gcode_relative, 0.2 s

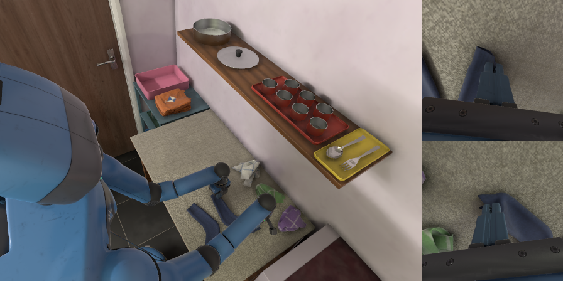R 627 -121 51, 4 0 -100, -100 -6 -4, 2. L 562 104 33, 4 0 -100, 100 5 4, 3. Base. Camera 136 -359 1147, 39 54 -75, 85 -52 7

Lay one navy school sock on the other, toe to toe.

T1 G91 G1 X-6.0 Y-0.6 Z14.9 A0.5 B-0.7 C0.0 S0.9
T2 G91 G1 X-3.2 Y-0.2 Z8.6 A-0.2 B-0.3 C0.0 S0.9
